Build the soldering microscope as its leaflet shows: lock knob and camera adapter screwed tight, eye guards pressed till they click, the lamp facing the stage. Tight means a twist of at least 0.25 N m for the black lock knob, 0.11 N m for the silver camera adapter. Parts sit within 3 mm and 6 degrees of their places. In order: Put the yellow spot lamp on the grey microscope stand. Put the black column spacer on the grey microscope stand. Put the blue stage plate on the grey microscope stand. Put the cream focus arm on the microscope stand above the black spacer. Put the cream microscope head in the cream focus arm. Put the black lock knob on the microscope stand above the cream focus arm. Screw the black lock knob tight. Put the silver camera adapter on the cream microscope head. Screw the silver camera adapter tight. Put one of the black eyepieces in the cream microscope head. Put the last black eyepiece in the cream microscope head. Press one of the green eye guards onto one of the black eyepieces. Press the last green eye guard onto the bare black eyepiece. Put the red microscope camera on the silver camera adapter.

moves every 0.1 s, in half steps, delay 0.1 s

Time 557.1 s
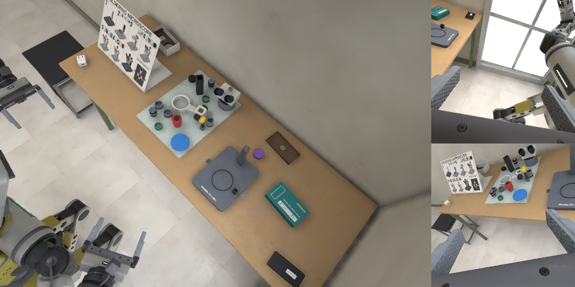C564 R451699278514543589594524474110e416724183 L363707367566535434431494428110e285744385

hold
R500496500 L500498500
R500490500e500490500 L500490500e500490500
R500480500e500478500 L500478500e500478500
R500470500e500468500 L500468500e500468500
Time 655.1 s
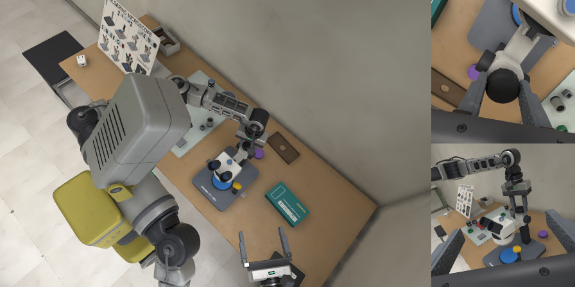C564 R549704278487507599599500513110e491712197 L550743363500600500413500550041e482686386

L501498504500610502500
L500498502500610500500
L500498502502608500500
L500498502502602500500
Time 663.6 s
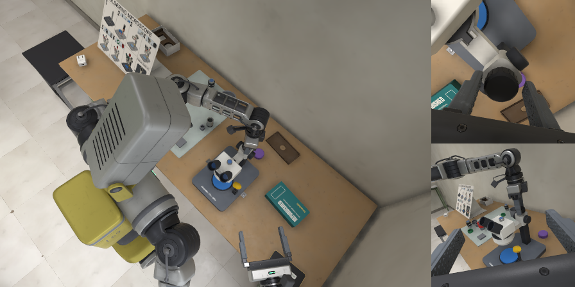C564 R549704278487507599599500513110e491712197 L550743364500600501517499598054e482685386

L500500498500474500500
L500500500500432500500e498506500
L500500500500402500500
L500502498500394500500
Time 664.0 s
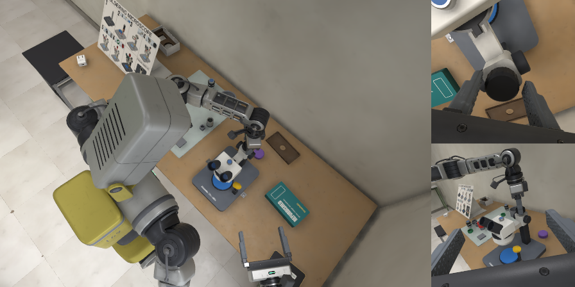C564 R549704278487507599599500513110e491712197 L550743364499600501473499596054e482686386

L500502498500392498500
L500500500500392498500
L500500502500392500500
L500500500500392500500
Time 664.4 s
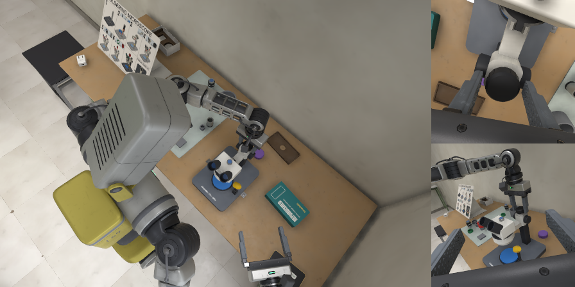C564 R549704278487507599599500513110e491712197 L550743364500600501411499546054e482686386

L500500498500392500500
L500500500500392498500
L500500500500392498500
L500500500500392500500
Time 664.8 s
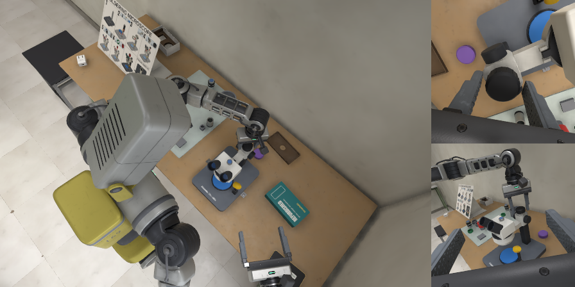C564 R549704278487507599599500513110e491712197 L550743363500600501406500466054e482686386

L500500500500392500500e500512498
L500500500500392500500
L500500502500392500500
L500500500500392500500
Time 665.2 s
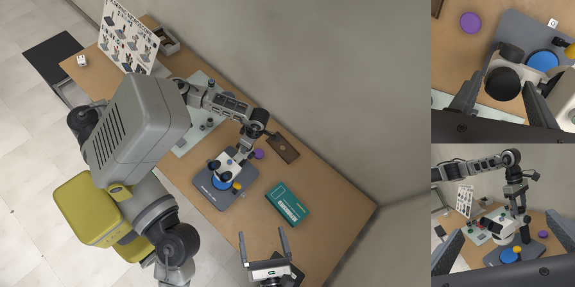C564 R549704278487507599599500513110e491712197 L550743364499600500461500408054e482688386

L500500498500394500500
L500500500502394500500
L500500500502392500500
L500500500500392498500
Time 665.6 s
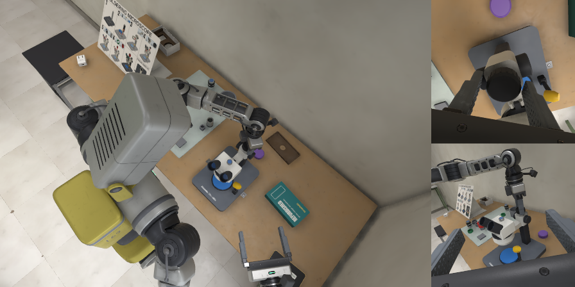C564 R549704278487507599599500513110e491712197 L550743363499600501541501409054e482688385

L500500500500392498500
L500500500500392500500
L500500500500392500500
L500500500500392500500
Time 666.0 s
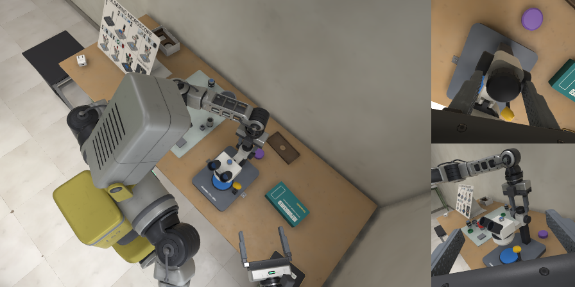C564 R549704278487507599599500513110e491712197 L550743363500600500591500459054e482689386

L498500500500392500500
L500500500500392500500
L500500500500392500500
L500500500500392500500
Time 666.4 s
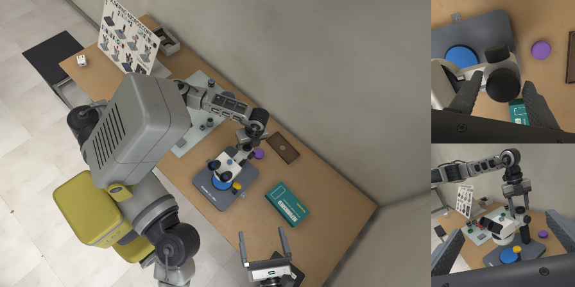C564 R549704278487507599599500513110e491712197 L550743363500600500588500548054e482690385

L500500500500418500500
L500500500500462500500
L500500500500490500500
hold
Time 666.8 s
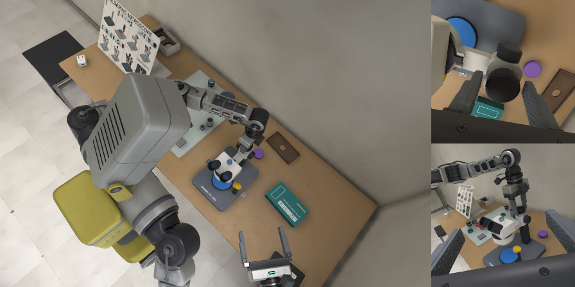C564 R549704278487507599599500513110e491712197 L550743363500600500563500577054e482691385

L500500500500500500460
L500500500500500500460
L500500500500502500460
hold
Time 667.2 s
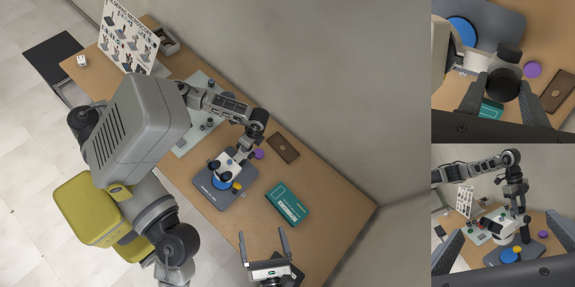C564 R549704278487507599599500513110e491712197 L550743363500600500564500577041e482691385

L500500500500524500500
L500500500500568500500
L500500500500598500500
L500500500500606500500
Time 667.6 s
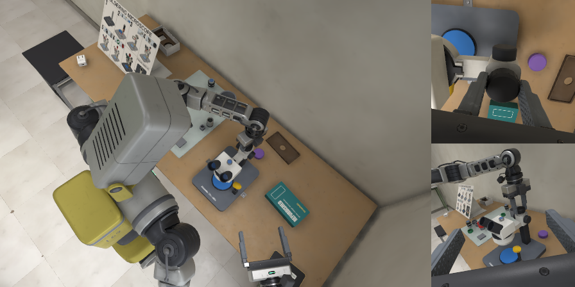C564 R549704278487507599599500513110e491712197 L550743364500600500591500542041e482690386

L500500500500608500500
L500500500500608500500
L500500500500608502500
L498500500500608502500
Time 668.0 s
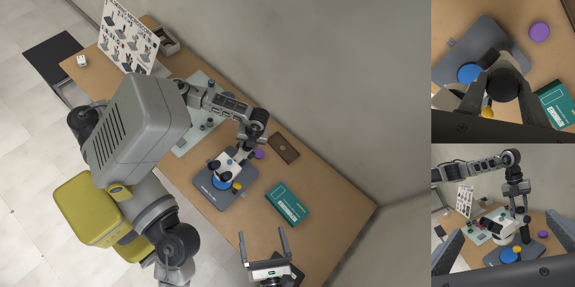C564 R549704278487507599599500513110e491712197 L550743364500600500593500463041e482689386

L498500500500608502500
L498500500500606502500
L498500500500606502500
L498500500500608502500
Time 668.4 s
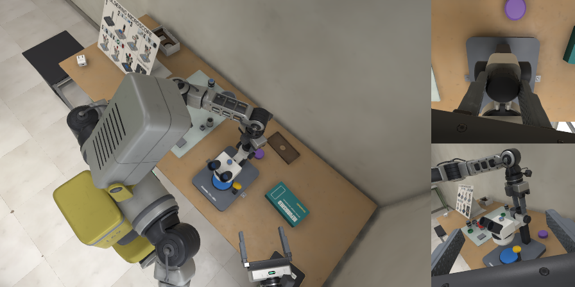C564 R549704278487507599599500513110e491712197 L550743363500600500546500411041e482688386

L496498501502608502500
L496498501502608502500
L496498503502608502500
L496498503502608502500
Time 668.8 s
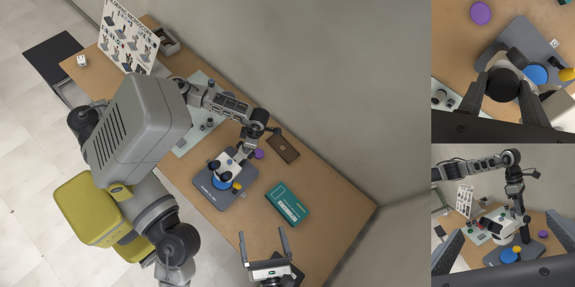C564 R549704278487507599599500513110e491712197 L550743363500600500466500406041e482687386

L496498503502608502500
L498498502502608500500
L498498502502606500500
L498498502502606500500
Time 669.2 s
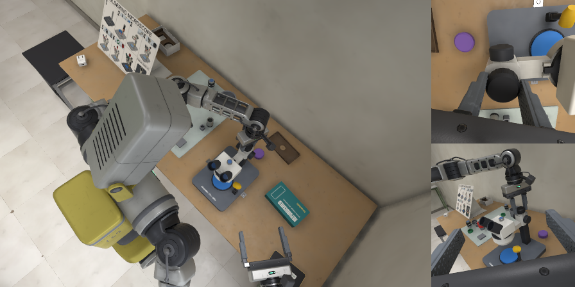C564 R549704278487507599599500513110e491712197 L550743363500600500405500469042e482686386

L498498502502586500500
L498498502500544502500
hold
hold
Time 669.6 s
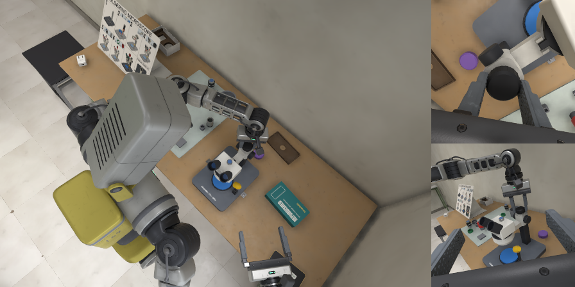C564 R549704278487507599599500513110e491712197 L550743364500600501400500505041e482686386

L498498498500506500519
hold
L500500500
hold
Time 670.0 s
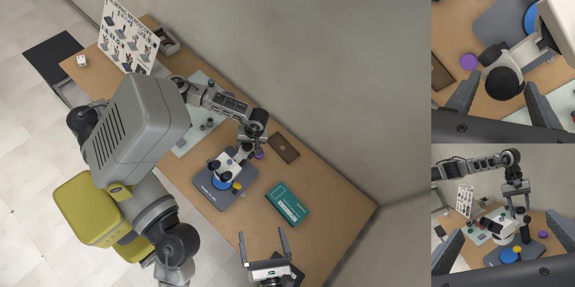C564 R549704278487507599599500513110e491712197 L550743364500600501400500508060e482686386

hold
hold
L500480500
L500460500
L497448505494494501500
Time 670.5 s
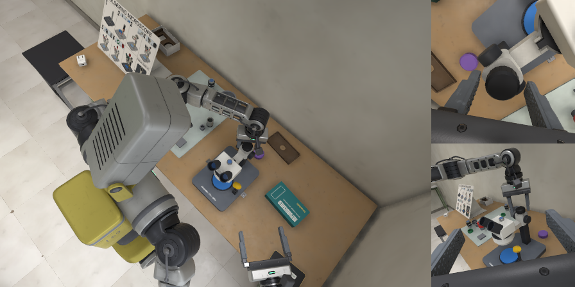C564 R549704278487507599599500513110e491712197 L550740364500600501400500508060e482684386

L491448509490486499500
L488468516484478498500
L485490518480472499508e475514536
L483504521480470499500e469526539
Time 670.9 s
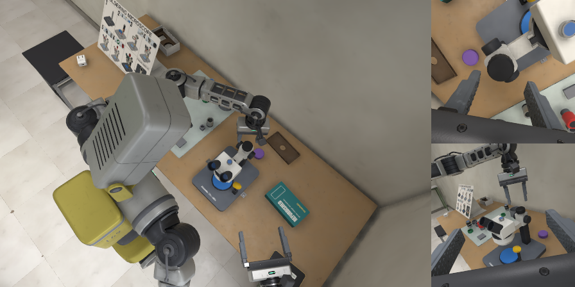C564 R549704278487507599599500513110e491712197 L548732365501600493400501498060e479681390

L483506521480470499500
L485508522481468497500
L485514522483468496500
L483524525483468494500
